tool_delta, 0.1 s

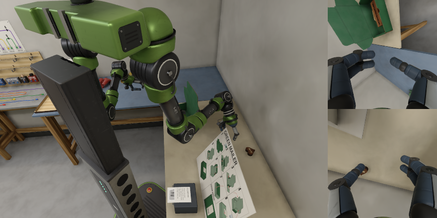R 312 869 779, 5 100 1, -45 2 89, 81, tips 0 -49 145, 12 48 147, -12 48 147. L -226 731 1142, 73 68 4, -66 69 29, 30, tips 0 24 130, 12 -23 130, -12 -23 130. Base. Camera 992, -6 63 77, 100 10 0

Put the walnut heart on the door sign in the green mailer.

R454465529502495520501t500500500i500500500m500500500 L500500500500500500501t500500500i500501500m500500500 B500500500
